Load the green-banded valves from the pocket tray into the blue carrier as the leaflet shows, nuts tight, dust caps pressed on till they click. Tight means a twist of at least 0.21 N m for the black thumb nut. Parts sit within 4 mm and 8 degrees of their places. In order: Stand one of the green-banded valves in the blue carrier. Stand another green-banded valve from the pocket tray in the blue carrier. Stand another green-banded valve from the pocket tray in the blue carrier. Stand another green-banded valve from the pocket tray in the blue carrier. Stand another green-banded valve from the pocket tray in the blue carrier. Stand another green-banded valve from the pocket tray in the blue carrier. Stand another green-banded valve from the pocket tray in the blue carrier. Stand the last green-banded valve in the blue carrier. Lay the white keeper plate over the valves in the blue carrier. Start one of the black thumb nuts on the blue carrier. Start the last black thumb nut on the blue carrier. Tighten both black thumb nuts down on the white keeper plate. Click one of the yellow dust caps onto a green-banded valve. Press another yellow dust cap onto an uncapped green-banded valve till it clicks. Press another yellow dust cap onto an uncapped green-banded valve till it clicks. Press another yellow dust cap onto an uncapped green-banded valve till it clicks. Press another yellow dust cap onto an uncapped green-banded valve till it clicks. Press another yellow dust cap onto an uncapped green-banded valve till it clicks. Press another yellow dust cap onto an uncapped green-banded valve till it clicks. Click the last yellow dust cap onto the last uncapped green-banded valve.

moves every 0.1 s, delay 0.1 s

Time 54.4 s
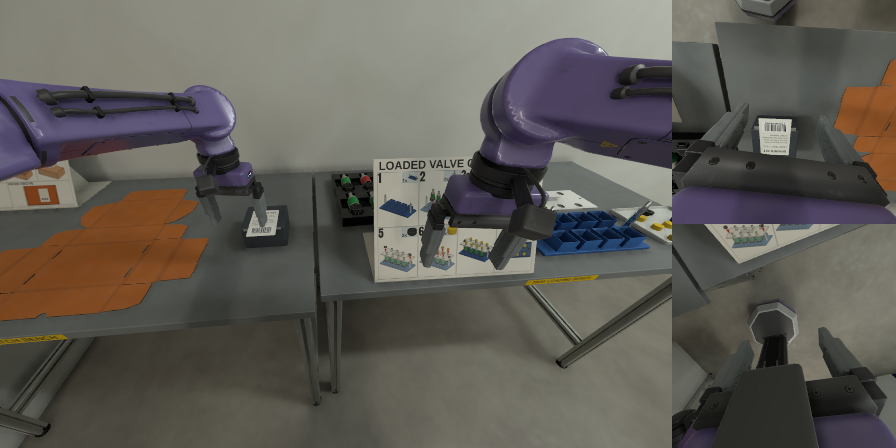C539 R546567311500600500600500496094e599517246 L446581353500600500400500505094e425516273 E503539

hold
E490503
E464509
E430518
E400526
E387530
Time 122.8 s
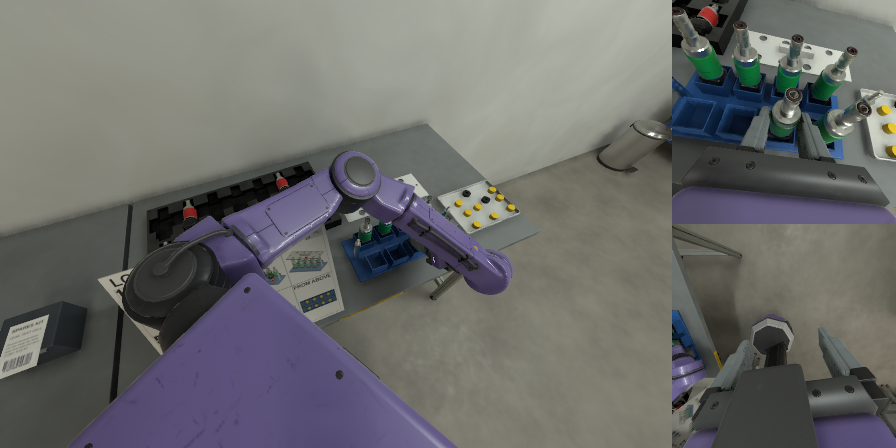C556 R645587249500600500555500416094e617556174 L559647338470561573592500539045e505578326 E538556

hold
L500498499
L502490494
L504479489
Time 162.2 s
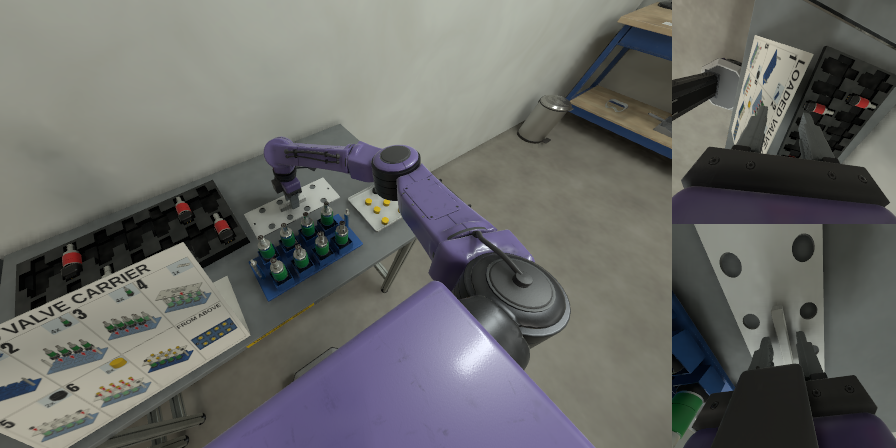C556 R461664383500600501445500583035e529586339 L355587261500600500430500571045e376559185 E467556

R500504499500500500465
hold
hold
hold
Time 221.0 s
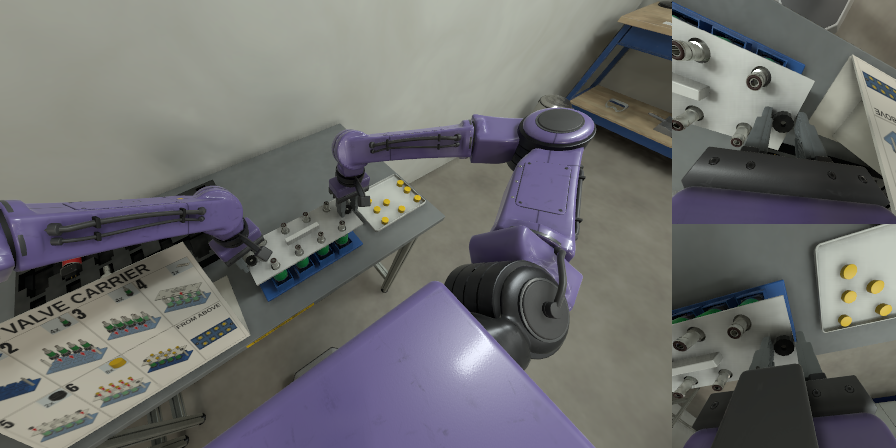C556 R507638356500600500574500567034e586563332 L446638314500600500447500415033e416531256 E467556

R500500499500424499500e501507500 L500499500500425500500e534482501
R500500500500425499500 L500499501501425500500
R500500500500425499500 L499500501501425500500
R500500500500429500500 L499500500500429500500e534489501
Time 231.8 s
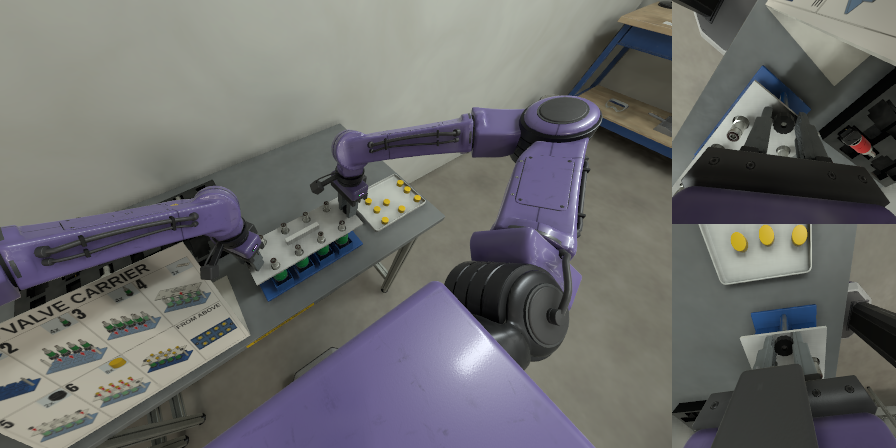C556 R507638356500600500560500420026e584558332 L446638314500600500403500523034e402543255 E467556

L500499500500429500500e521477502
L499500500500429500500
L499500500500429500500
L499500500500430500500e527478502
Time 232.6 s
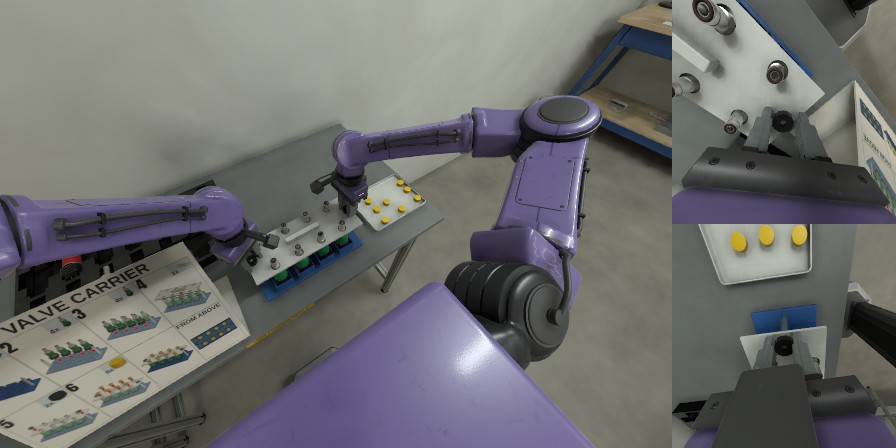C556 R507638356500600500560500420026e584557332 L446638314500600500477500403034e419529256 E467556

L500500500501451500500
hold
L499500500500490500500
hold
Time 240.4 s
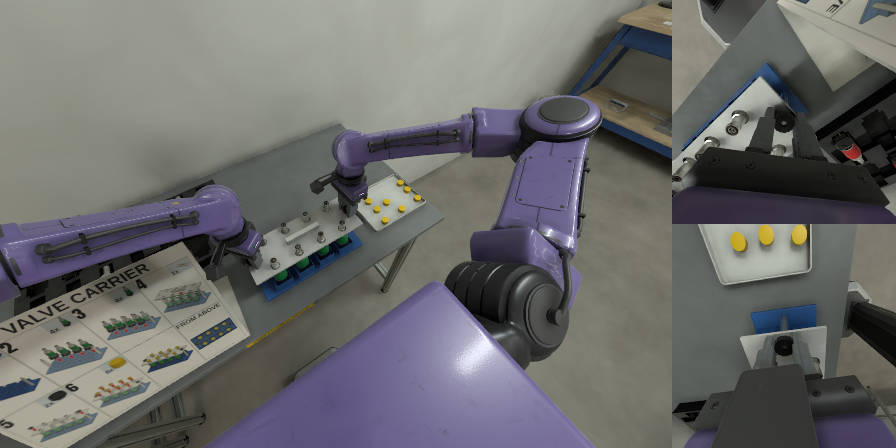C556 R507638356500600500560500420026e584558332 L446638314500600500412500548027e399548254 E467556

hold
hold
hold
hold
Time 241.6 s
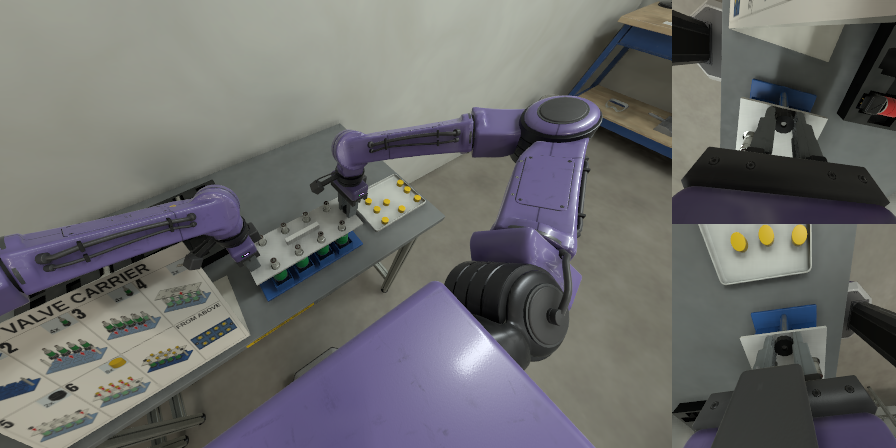C556 R507638356500600500560500420026e584558332 L446638314500600500438500579026e397552254 E467556

L500501500500501500508
hold
hold
L500499500500497500500
L500499500500477500500
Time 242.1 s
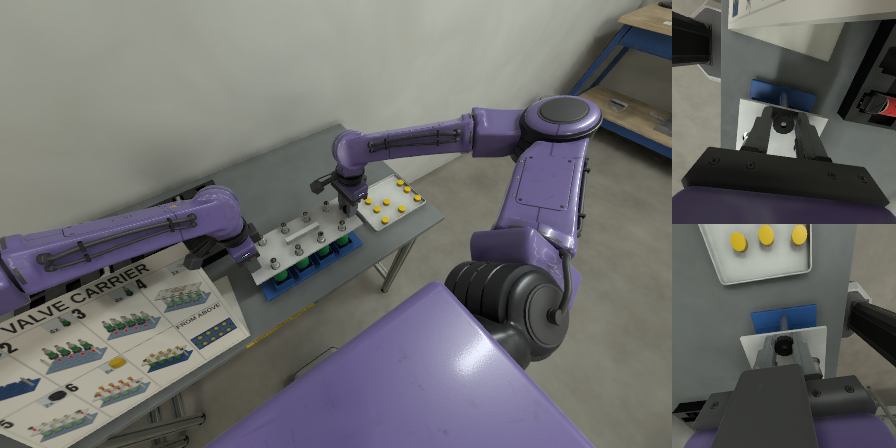C556 R507638356500600500560500420026e584558332 L446638314500600500439500579034e397552254 E467556

L500499500500455500500e509485502
L500500500500436500500
L501500500500429500500e515477502
L500500500500426500500
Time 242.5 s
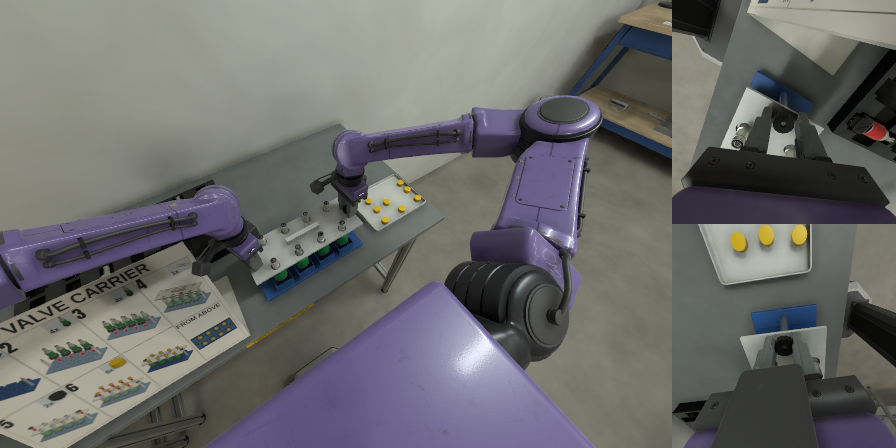C556 R507638356500600500560500420026e584558332 L446638314500600500410500543034e400546255 E467556

L500499500500426500500e519475502
L500499500500426500500
L500499500500426500500e523476502
L500500500500426500500
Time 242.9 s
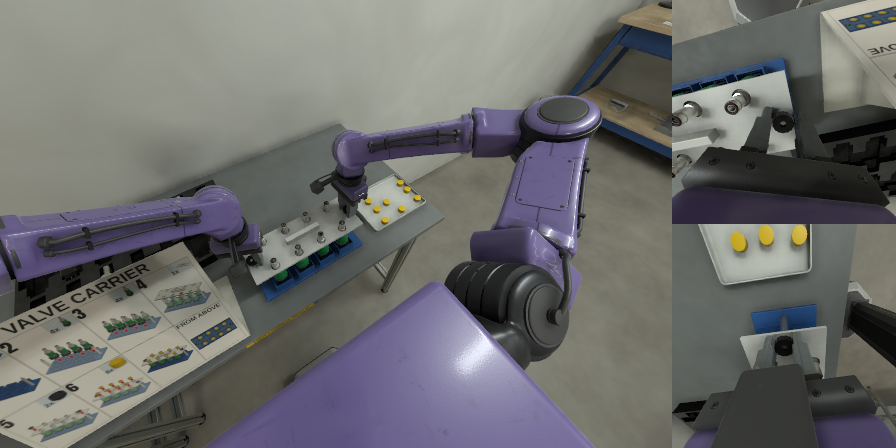C556 R507638356500600500560500420026e584558332 L446638314500600500407500463034e407538255 E467556

L500500500500426500500e528477501
L500500500501426500500
L500500500501426500500e531479501
L500499500500425500500
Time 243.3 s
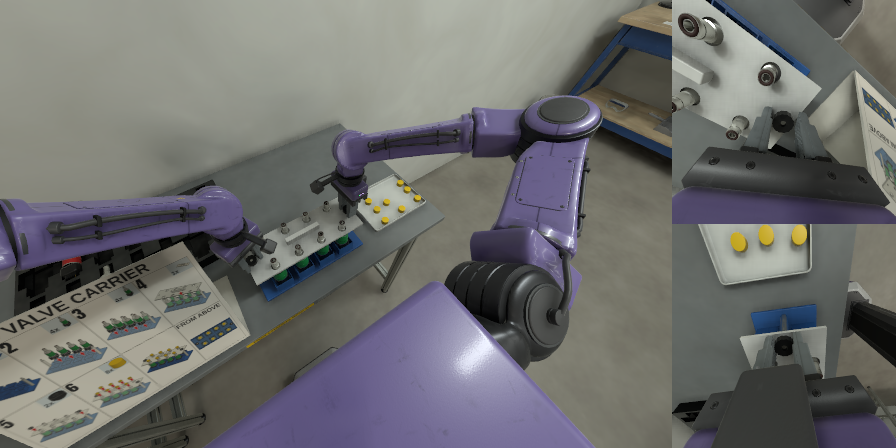C556 R507638355500600500560500420026e584557332 L446638314500600500465500406034e417530256 E467556

L499499500500429500500e531484501
L499499501500449500500
L499500500500471500500
L500500500
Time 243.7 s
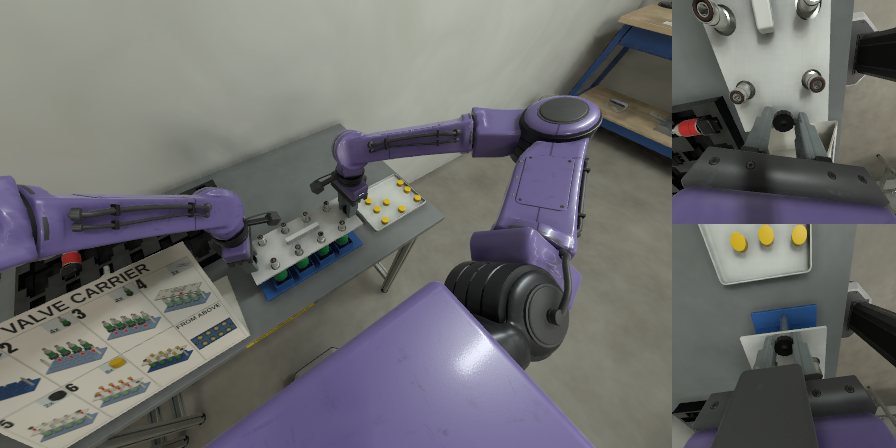C556 R507638355500600500560500420026e584557332 L446638314500600500535500406034e425526256 E467556

hold
hold
hold
L500500500500501501466
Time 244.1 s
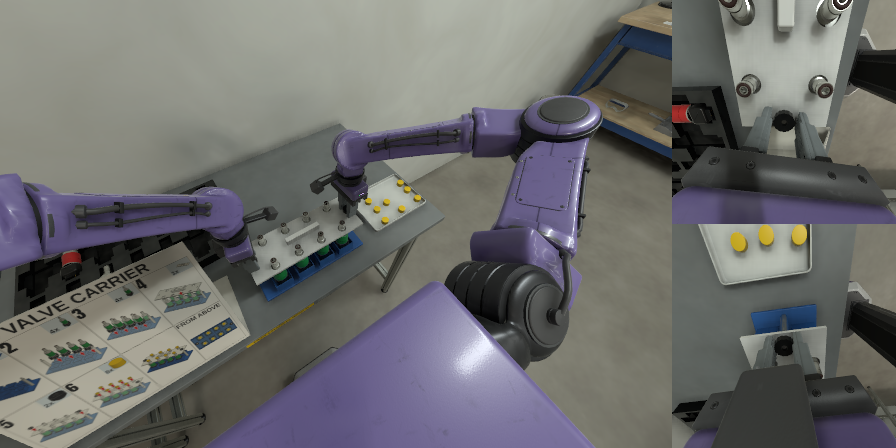C556 R507638356500600500560500420026e584557332 L446638314500600500540500408034e425526256 E467556

hold
hold
hold
L500500500500513500500
L500500500500537500500e481508499
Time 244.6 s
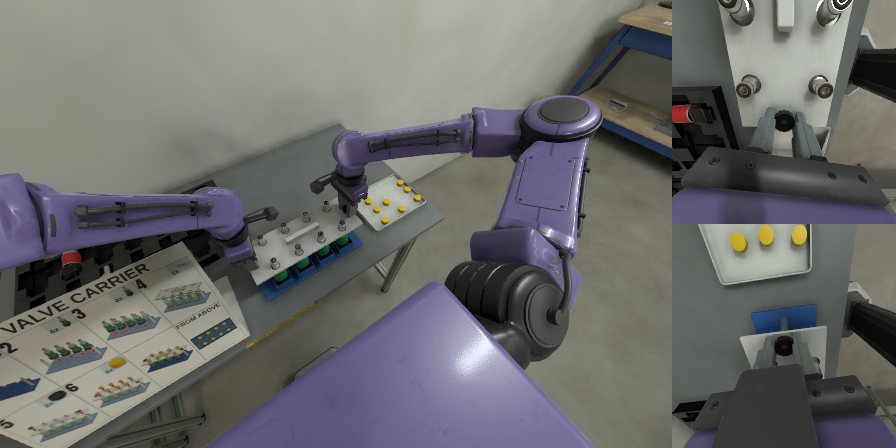C556 R507638356500600500560500420026e584558332 L446638314500600500540500408027e426526256 E467556

L500500499500560500500
L500500499500573500500e463519498
L500500499500577500500
L500500499499580500500
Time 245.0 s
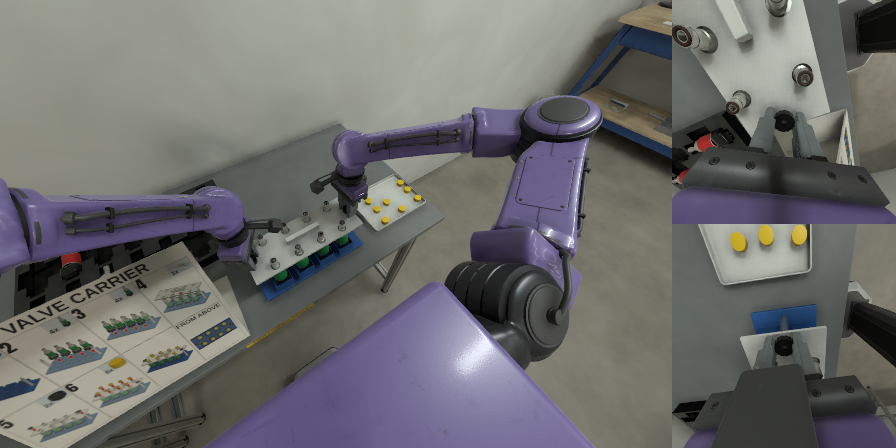C556 R507638355500600500560500420026e584557332 L446638314499600501481500402028e416530256 E467556

L500501499499580500500e466527498
L500501499499580500500
L499501499500580500500e469531498
L499501499500579500500
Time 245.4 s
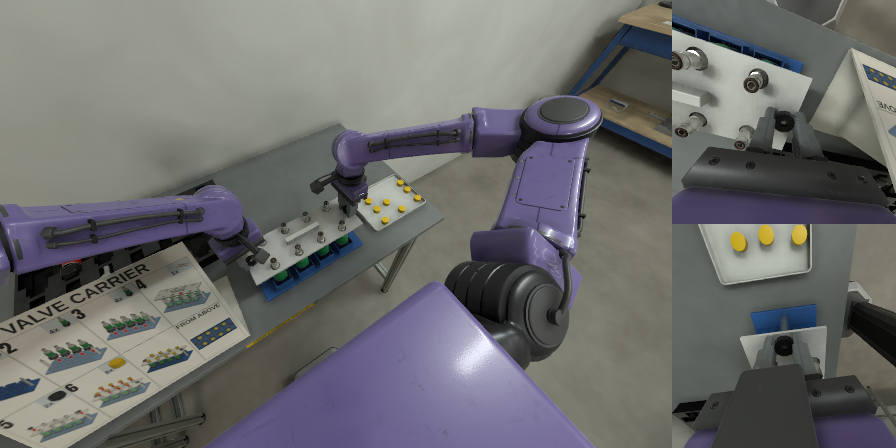C556 R507638355500600500560500420026e584557332 L446638314500600500413500452027e406539255 E467556

L499501499500580500500e475530497
L499501499500579500500
L499501499499567500500
L499501500500544500500e490517499
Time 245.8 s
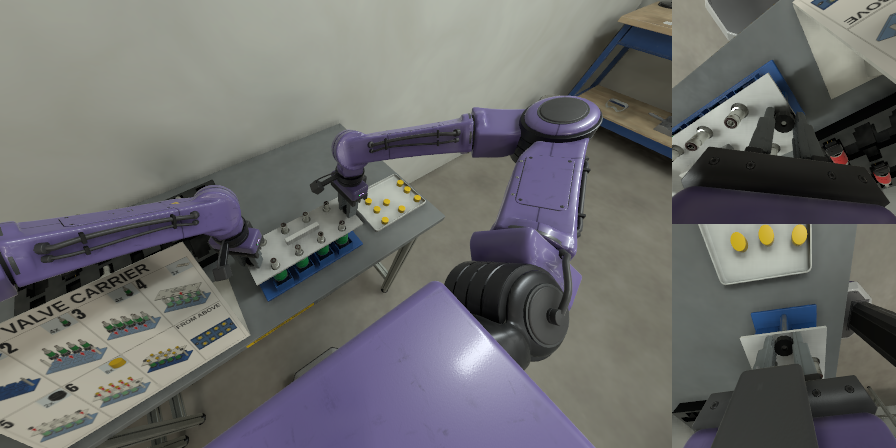C556 R507638355500600500560500420026e584558332 L446638314500600500407500536027e399547254 E467556

hold
L500501500500508500500
hold
hold
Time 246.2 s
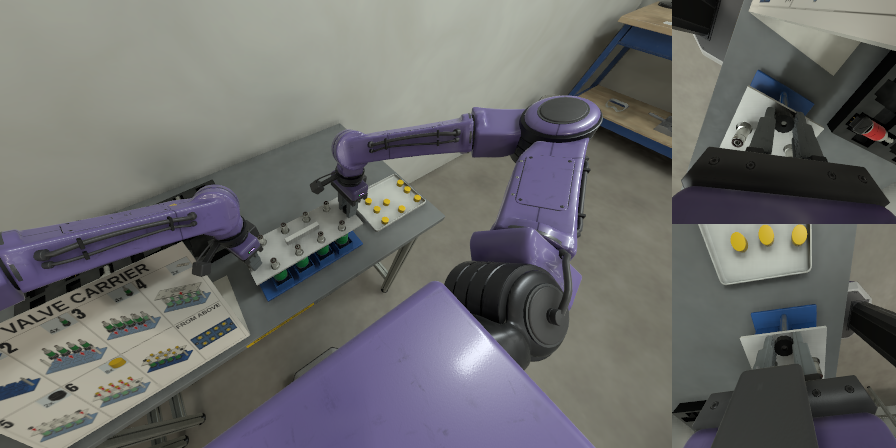C556 R507638356500600500560500420026e584557332 L446638314500600500419500559027e398549254 E467556

L500501499500514500500
L500501499500524500500
L500501500500524500500
L500501500500516500500
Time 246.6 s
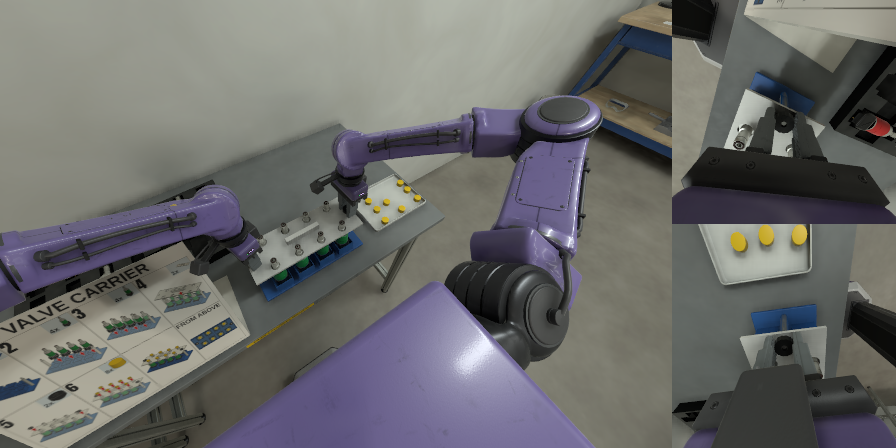C556 R507638356500600500560500420026e584558332 L446638314500600500428500570027e397551254 E467556

hold
hold
hold
hold
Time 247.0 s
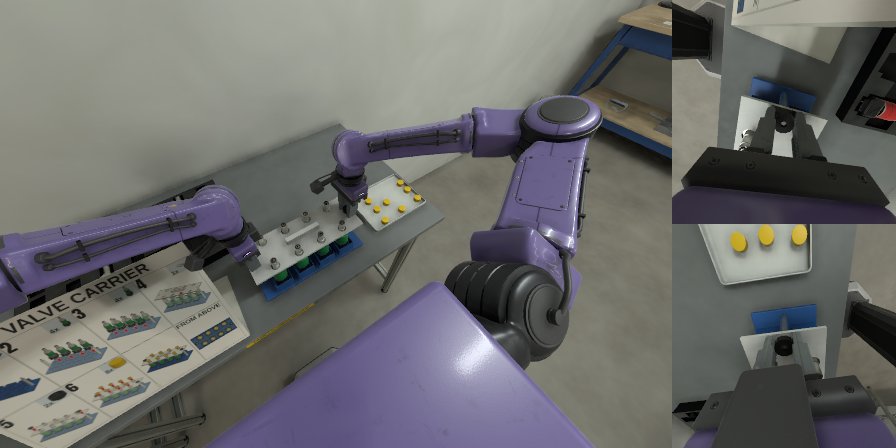C556 R507638356500600500560500420026e584558332 L446638314500600500435499576026e397551254 E467556

L500501499499500500515
L500501499500500500508
L500500500
L500500500500500500500
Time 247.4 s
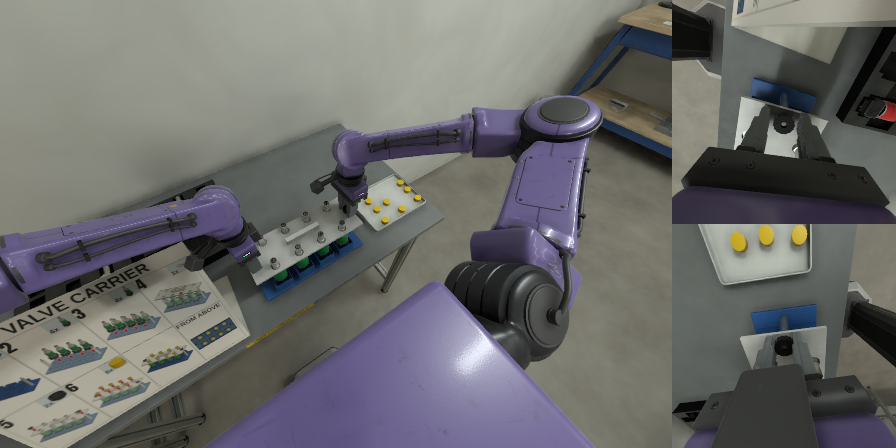C556 R507638355500600500560500420026e584558332 L446638314500600500435500576034e397551254 E467556

L500499500500488500500e501499501
L500499500500467500500
L500500500500447500500e510484502
L500500500500435500500
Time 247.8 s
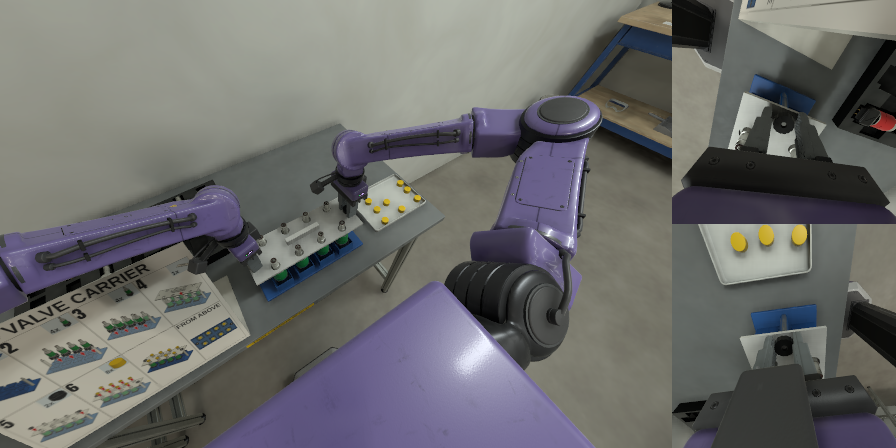C556 R507638356500600500560500420026e584558332 L446638314500600500417500556034e398549254 E467556

L500500500500431500500e516477502
L500499500500429500500
L500499500500429500500e519477502
L500499500500429500500
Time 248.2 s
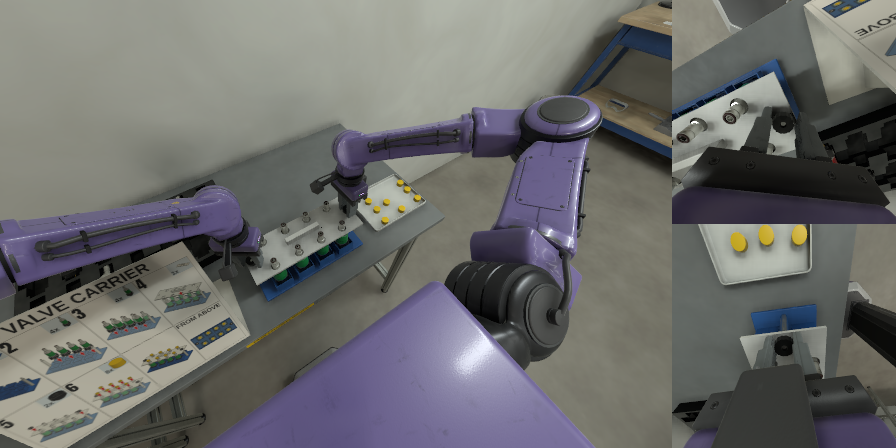C556 R507638356500600500560500420026e584558332 L446638314500600500402500482034e404541255 E467556

L500500500500429500500e523477502
L500500500500430500500
L500500500500430500500e526478502
L499499501500430500500
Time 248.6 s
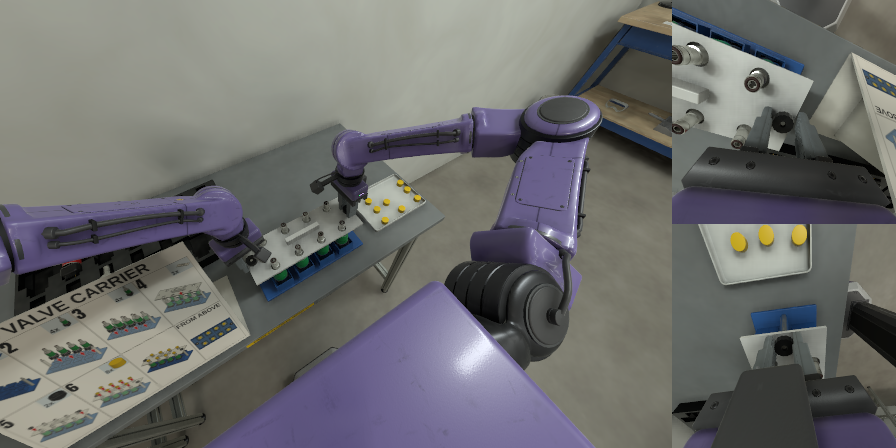C556 R507638356500600500560500420026e584558332 L446638314500600500443500418034e412533256 E467556

L499499501500429500500e529481501
L499500501500429500500
L500500500501441500500
L500500500501462501500
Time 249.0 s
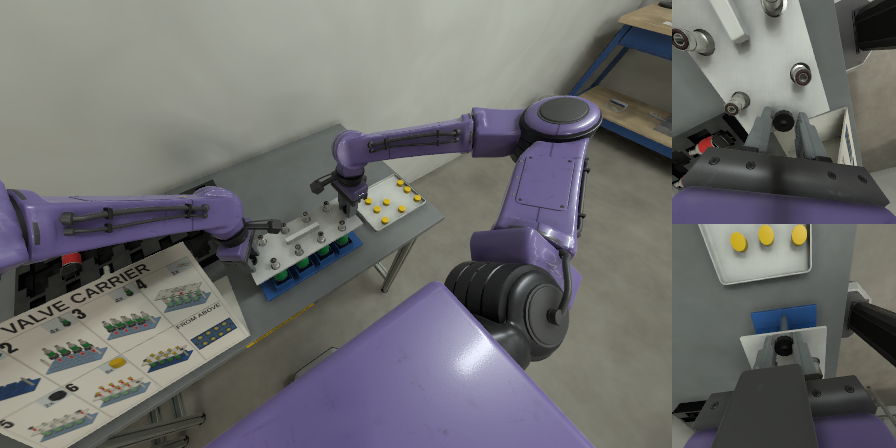C556 R507638355500600500560500420026e584557332 L446638314500600500517500401034e422527256 E467556

hold
L500500500500495500500
hold
hold
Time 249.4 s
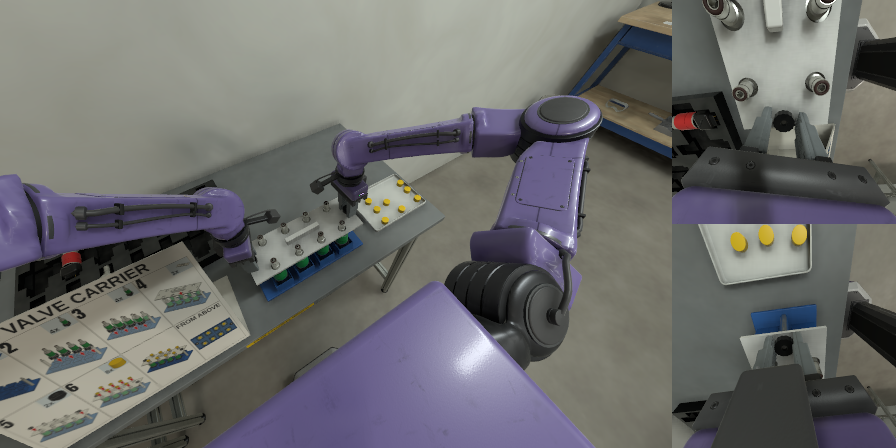C556 R507638355500600500560500420026e584558332 L446638314500600500532500405034e425526256 E467556

L500500500500500500466
Le496501500
hold
hold
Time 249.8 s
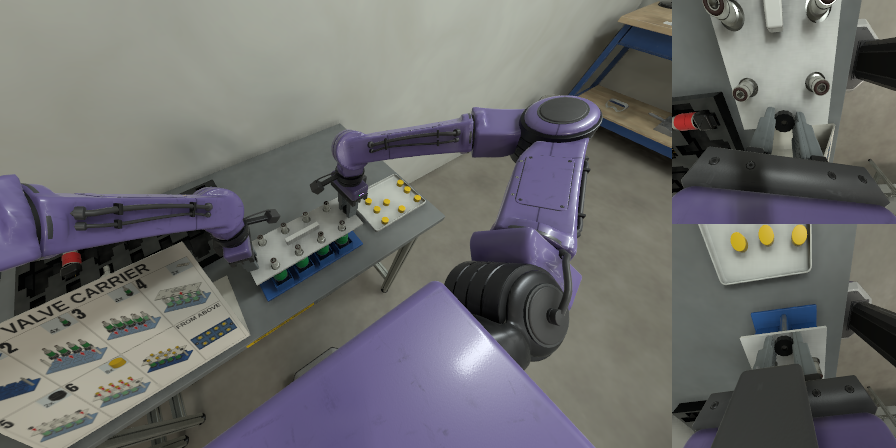C556 R507638356500600500560500420026e584558332 L446638314500600500532500405027e424527256 E467556

L500500500500504500500
L500500499500524500500
L500500499500548500500e477512499
L500500499500568500500
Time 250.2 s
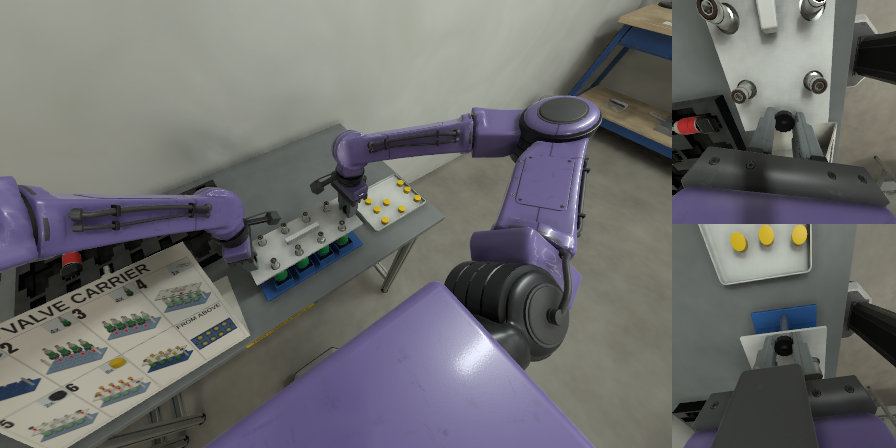C556 R507638355500600500560500420026e584558332 L446638314500600500513500401027e421528256 E467556

L500500499499576500500e464522498
L500500499499580500500
L500500499499580500500e466527498
L500500499500580500500
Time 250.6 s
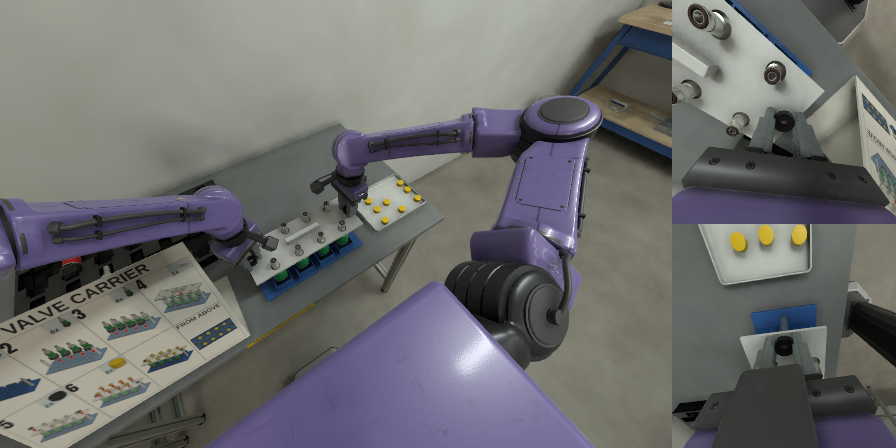C556 R507638355500600500560500420026e584558332 L446638314500600500435500424028e411535256 E467556

L499500499500581500500e470529497
L499501499500580500500
L499501499500580500500e476529497
L499501499500580500500e479529497
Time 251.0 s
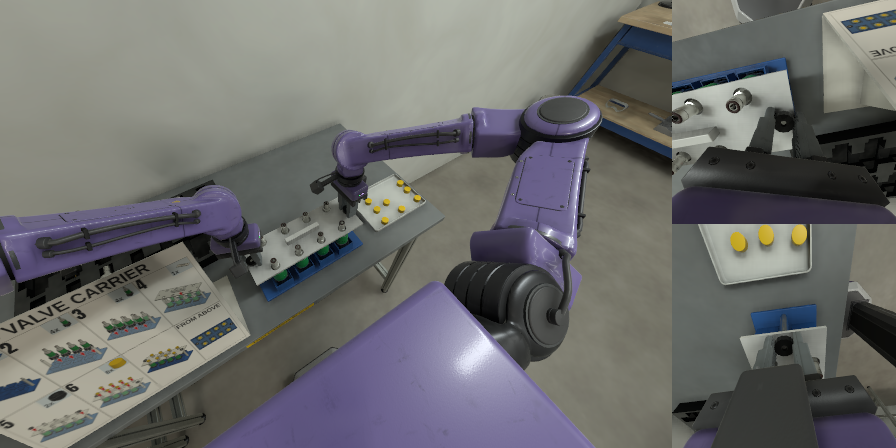C556 R507638355500600500560500420026e584558332 L446638314500600500400500502027e402543255 E467556

L499501499500576500500
L499501500500556500500
hold
L500501500500513500500
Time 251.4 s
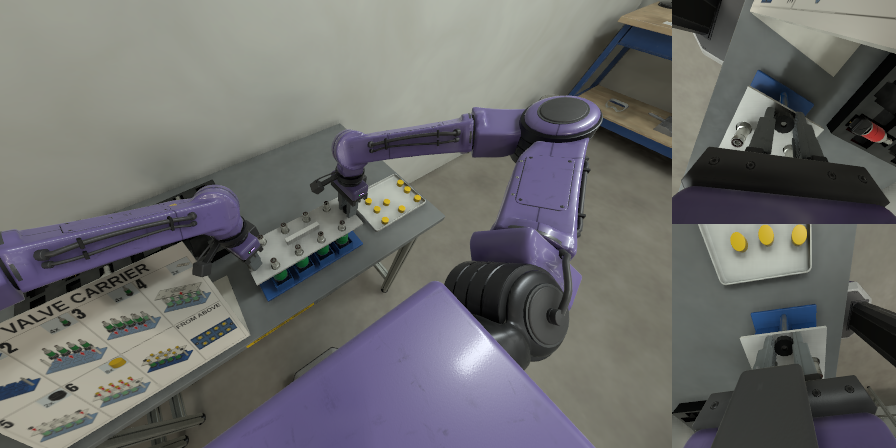C556 R507638356500600500560500420026e584558332 L446638314500600500423500563027e398550254 E467556

hold
hold
hold
L500501500500514500500e496508500
